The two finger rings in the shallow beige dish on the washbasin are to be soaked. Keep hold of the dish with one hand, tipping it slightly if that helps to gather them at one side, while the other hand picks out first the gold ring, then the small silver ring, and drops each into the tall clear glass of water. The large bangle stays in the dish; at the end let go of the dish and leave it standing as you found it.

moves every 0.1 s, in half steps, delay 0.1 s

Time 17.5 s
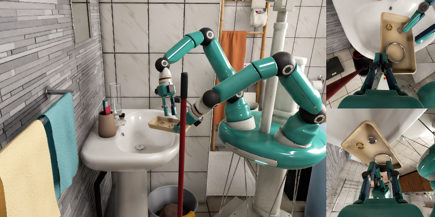C520 R511613547515591461586507550029e557530605 L519622523445573540542482589003e614545500

R473498494503538496500
R473498494501538496500
R473496494498540498500
R472496496498538498500
R474496497499534496500
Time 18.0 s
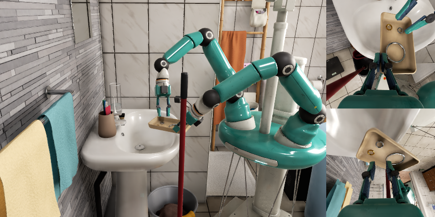C520 R503614545504591458599503515029e557531604 L519622523445573540542482589003e614545500

R478496497497530496500
R482496498496526497500
R488496498498518500500
R494496499500510500500
hold
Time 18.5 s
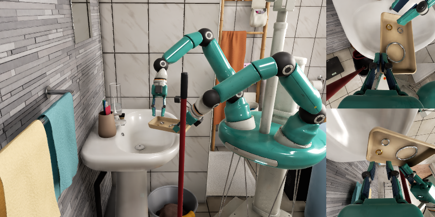C520 R497613544495590456599500489029e556531604 L519622523445573540542482589003e614545500

hold
hold
R498514498
R497530494
R497536494500500498500
R499532494
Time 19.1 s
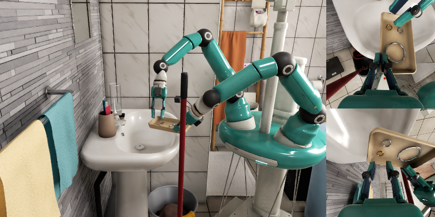C520 R497617543494590457599500488029e554532603 L519622523445573540542482589003e614545500

R501524494
R501518496
R500516498
R500514498
R500506498
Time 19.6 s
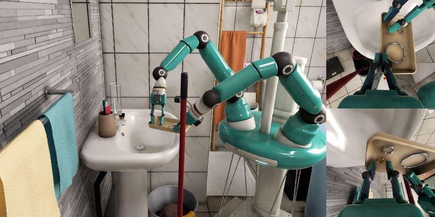C520 R496624542495590457599499488029e551534601 L519622523445573540542482589003e614545500

hold
R502498500500502500471
hold
hold
hold
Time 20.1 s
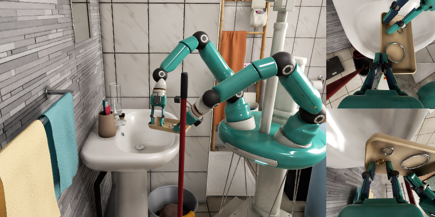C520 R496625541495590457599499487028e550534601 L519623523446574540542483589003e614545500

hold
hold
hold
hold
R501478504
